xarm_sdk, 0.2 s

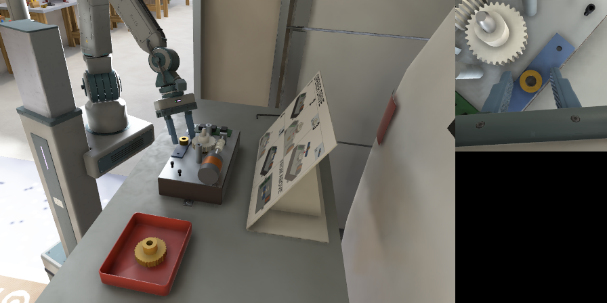R -7 -415 86, -21 -42 -88, -91 43 1, 46. Base. Camera -649 -911 573, 73 40 -55, 50 -86 5
arm.set_servo_cartesian([-7.0, -415.4, 85.9, 179.4, -28.1, -114.9])
arm.set_gripper_position(354)
base.move(0.0, 0.0, 0.0)

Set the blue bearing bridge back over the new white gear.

arm.set_servo_cartesian([-6.6, -415.3, 85.8, 179.3, -28.2, -114.9])
arm.set_gripper_position(45)
base.move(0.0, -0.1, 0.0)
